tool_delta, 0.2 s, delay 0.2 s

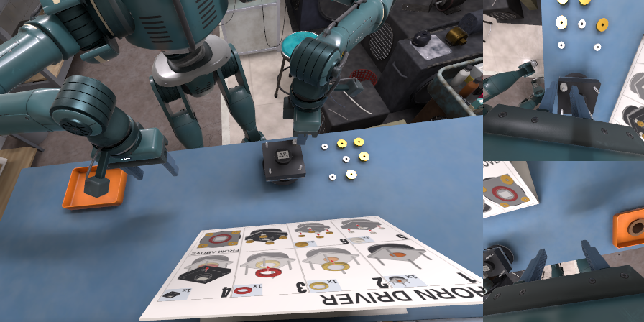R -236 423 199, -1 100 -1, -100 -1 -6, 68. L 81 483 306, 0 100 0, -11 1 -99, 27. Base. Camera 587, -12 89 45, 99 13 0

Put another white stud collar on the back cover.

R500499500 L558482517 B500500500
